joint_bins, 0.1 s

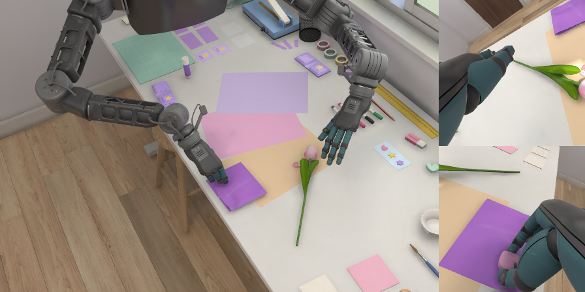R joints 65 39 -82 99 44 -50 64, 582 -52 759, -3 27 -96, 98 19 3, 13, tips 15 27 124, 15 66 125, 7 45 63, -10 43 55. L joints 53 39 -35 73 75 -71 -44, 675 285 844, 13 2 -99, -56 82 -6, 30, tips 55 -104 74, 27 -143 97, 4 -153 102, -18 -145 98. Torso joints 302. Base. Camera 1622 -254 1953, -69 14 -71, 30 95 -11

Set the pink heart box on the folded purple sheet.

128 128 128 128 128 128 128 0 127 121 129 127 134 129 128 128 128 128 128 128 128 128 128 128 128 128 128 77 128 128 128 128 128 128 128 128 128 128 128 128 128 128 128 128
